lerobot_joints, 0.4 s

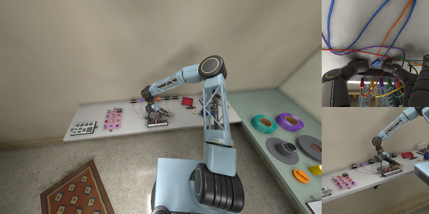R joints 8 63 56 104 127 -69 -38, 552 288 8, -26 -20 -95, 38 -92 9, 30, tips 0 -28 158, 30 125 157, 0 25 160, -30 123 158. Torso joints 525. Camera 17 208 832, 64 4 -77, 6 -100 0
{"j1.pos": 7.8, "j2.pos": 63.3, "j3.pos": 56.1, "j4.pos": 103.7, "j5.pos": 127.0, "j6.pos": -68.5, "j7.pos": -38.2, "grip.pos": 20, "thumb_x.pos": 0.0, "thumb_y.pos": -28.1, "thumb_z.pos": 157.9, "index_x.pos": 30.3, "index_y.pos": 124.7, "index_z.pos": 156.7, "middle_x.pos": 0.0, "middle_y.pos": 25.4, "middle_z.pos": 160.3, "ring_x.pos": -30.3, "ring_y.pos": 123.5, "ring_z.pos": 158.2, "t1.pos": 525.4}

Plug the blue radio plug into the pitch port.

{"j1.pos": 7.7, "j2.pos": 63.5, "j3.pos": 55.9, "j4.pos": 103.6, "j5.pos": 126.8, "j6.pos": -68.3, "j7.pos": -38.1, "grip.pos": 15, "thumb_x.pos": 0.0, "thumb_y.pos": -24.2, "thumb_z.pos": 158.3, "index_x.pos": 30.3, "index_y.pos": 124.4, "index_z.pos": 156.9, "middle_x.pos": 0.0, "middle_y.pos": 20.9, "middle_z.pos": 160.3, "ring_x.pos": -30.3, "ring_y.pos": 125.1, "ring_z.pos": 156.6, "t1.pos": 525.3}
